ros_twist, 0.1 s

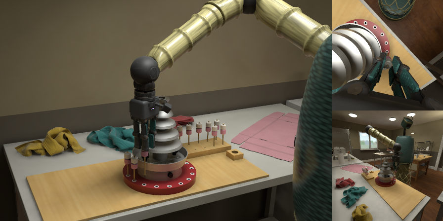R 658 30 184, -1 0 -100, 4 100 0, 18. Base. Camera -53 1019 715, 51 -79 -33, -84 -55 3

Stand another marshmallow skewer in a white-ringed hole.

twist: {linear: {x: 0.006, y: 0.003, z: -0.032}, angular: {x: 0.00, y: 0.00, z: 0.00}}
gripper: {position: 0.015}
cmd_vel: {linear: {x: 0.000, y: 0.000}, angular: {z: 0.00}}
